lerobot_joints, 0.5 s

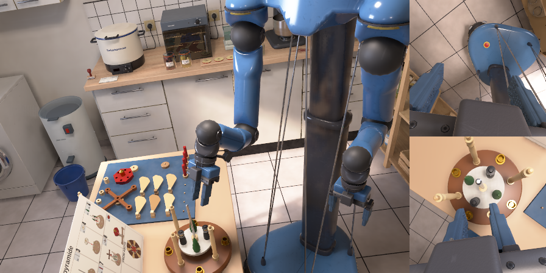R joints -14 8 124 -6 -110 14, 504 -132 230, 39 0 -92, -5 -100 -2, 34. L joints 8 -34 143 0 -108 -8, 220 235 126, 0 0 -100, 0 -100 0, 94. Torso joints 781. Base. Camera 1005 470 1008, -56 -60 -57, -65 75 -14
{"right_j1.pos": -13.9, "right_j2.pos": 8.0, "right_j3.pos": 123.9, "right_j4.pos": -5.6, "right_j5.pos": -109.7, "right_j6.pos": 14.0, "right_grip.pos": 36, "left_j1.pos": 8.2, "left_j2.pos": -34.0, "left_j3.pos": 142.6, "left_j4.pos": 0.2, "left_j5.pos": -108.5, "left_j6.pos": -8.0, "left_grip.pos": 100, "t1.pos": 780.8, "forward.pos": 0.0, "left.pos": 0.0, "turn_left.pos": 0.0}

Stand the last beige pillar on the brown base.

{"right_j1.pos": 2.5, "right_j2.pos": 12.6, "right_j3.pos": 122.8, "right_j4.pos": -3.2, "right_j5.pos": -111.7, "right_j6.pos": 6.8, "right_grip.pos": 36, "left_j1.pos": 8.1, "left_j2.pos": -34.1, "left_j3.pos": 142.7, "left_j4.pos": 0.1, "left_j5.pos": -108.4, "left_j6.pos": -7.9, "left_grip.pos": 100, "t1.pos": 780.8, "forward.pos": 0.0, "left.pos": 0.0, "turn_left.pos": 0.0}
